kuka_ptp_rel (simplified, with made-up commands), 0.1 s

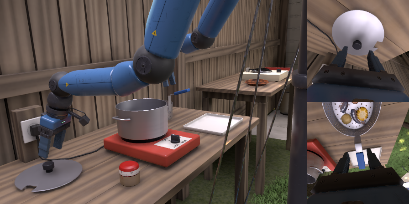R joints 28 33 62 -4 -109 160, 512 -464 199, -24 4 -97, -15 -99 -1, 53. L joints -1 18 68 -5 -67 14, 613 223 100, 33 7 -94, -21 98 0, 61. Torso joints 800. Base. Camera -75 762 423, 48 -85 -23, -88 -48 -6

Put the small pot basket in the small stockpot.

R: PTP_REL {A1 0.00, A2 0.22, A3 -1.34, A4 -0.14, A5 0.79, A6 0.02}
L: PTP_REL {A1 -0.23, A2 0.13, A3 -0.36, A4 -0.43, A5 0.08, A6 1.06}
